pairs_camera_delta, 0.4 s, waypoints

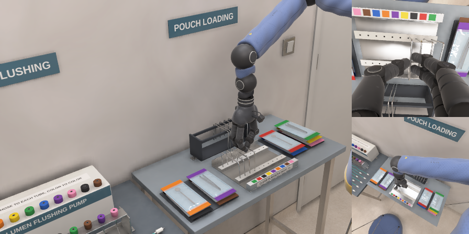R 272 110 1423, 7 90 43, -82 30 -49, 0, tips 0 -11 176, 15 11 178, -15 11 178. Base. Camera 859, -6 -90 -44

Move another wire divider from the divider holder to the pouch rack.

position x=+3 y=-1 z=+6 thumb thumb_x=+0 thumb_y=+7 thumb_z=-3 index index_x=+0 index_y=-5 index_z=-2 middle middle_x=+0 middle_y=-5 middle_z=-2 | base forward=-1 left=+0 turn_left=+0.0
